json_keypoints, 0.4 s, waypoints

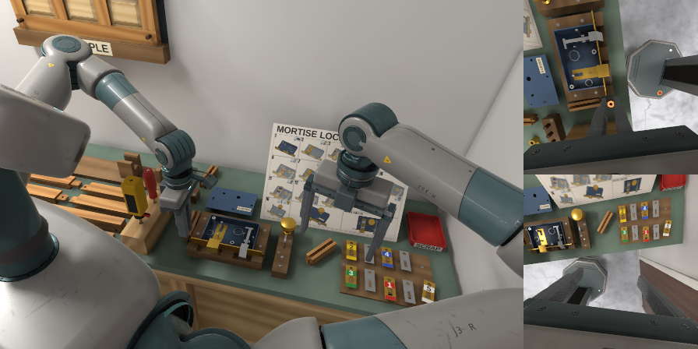R 445 -273 269, 0 0 -100, 0 -100 0, 128. L 424 107 100, 0 0 -100, -96 -28 0, 15. Base. Camera -41 -332 805, 69 34 -64, 47 -88 5
{"right": {"points": [445.4, -272.7, 388.8, 445.3, -198.5, 268.8, 445.2, -346.5, 268.7]}, "left": {"points": [423.8, 107.2, 220.3, 406.9, 102.4, 100.3, 440.4, 112.1, 100.2]}, "base": [0.0, 0.0, 0.000]}

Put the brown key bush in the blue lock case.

{"right": {"points": [446.4, -273.2, 388.5, 446.2, -198.9, 268.6, 446.1, -346.9, 268.3]}, "left": {"points": [490.8, 75.7, 205.3, 477.2, 71.7, 85.3, 504.6, 79.5, 85.3]}, "base": [0.2, 0.0, 0.001]}
